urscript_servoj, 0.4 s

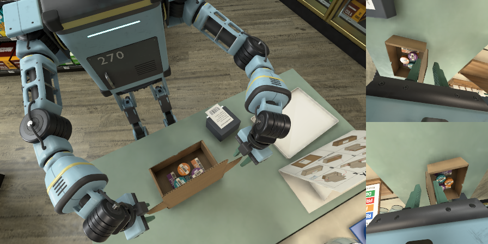R joints 90 8 -79 34 -86 82 -74, 621 -101 988, -4 31 -95, -99 -14 0, 32. L joints 73 36 -55 70 -102 90 -55, 571 257 987, 5 -30 -95, 99 14 0, 31. Torso joints 511. Base. Camera 730 31 1703, -46 11 -88, 35 93 -7
servoj([1.5674, 0.1450, -1.3847, 0.6017, -1.4924, 1.4347, -1.2920]) # right
rq_move(180) # right
servoj([1.2817, 0.6221, -0.9559, 1.2202, -1.7792, 1.5667, -0.9613]) # left
rq_move(182) # left
set_torso([0.511])
set_base([0.000, 0.000, 0.0000])

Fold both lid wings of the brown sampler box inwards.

servoj([1.5651, 0.1797, -1.3862, 0.6729, -1.4978, 1.4217, -1.2171]) # right
rq_move(254) # right
servoj([1.2764, 0.6354, -0.9506, 1.2530, -1.7844, 1.5631, -0.9018]) # left
rq_move(254) # left
set_base([0.000, 0.000, -0.0001])
